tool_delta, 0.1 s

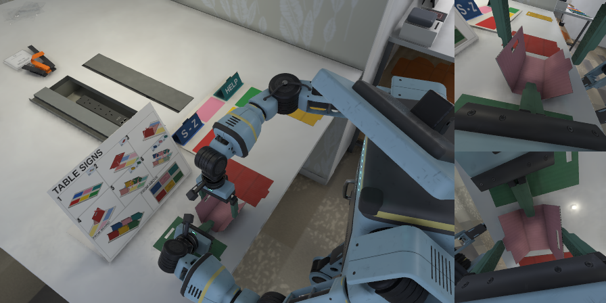R -22 1070 671, 10 99 -7, -82 12 57, 110. L -52 1126 633, 46 48 75, 85 1 -53, 0. Base. Camera 1141, 0 77 64, 100 0 0

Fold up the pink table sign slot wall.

R500501501500500500500 L489502505499497499500 B500500500
